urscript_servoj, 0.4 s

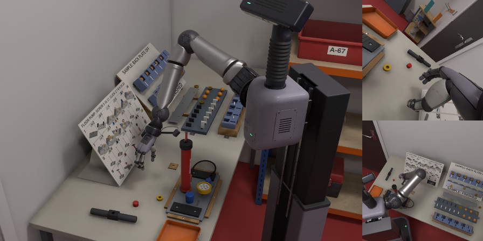R joints 131 54 2 116 -23 6 -58, 429 -233 109, 0 0 -100, 83 56 0, 50, tips 13 8 104, 20 71 105, 5 70 105, -8 34 56. Torso joints 828. Base. Camera 675 1062 1126, -24 -81 -53, -96 28 0
servoj([2.2859, 0.9450, 0.0403, 2.0242, -0.4071, 0.0979, -1.0084])
rq_move(98)
set_thumb([0.013, 0.008, 0.104])
set_index([0.020, 0.071, 0.105])
set_middle([0.005, 0.070, 0.105])
set_ring([-0.008, 0.034, 0.056])
set_torso([0.828])
set_base([0.000, 0.000, 0.0000])

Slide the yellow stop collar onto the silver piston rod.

servoj([2.0535, 0.9876, 0.3034, 1.9514, -0.5788, -0.1008, -1.1648])
rq_move(97)
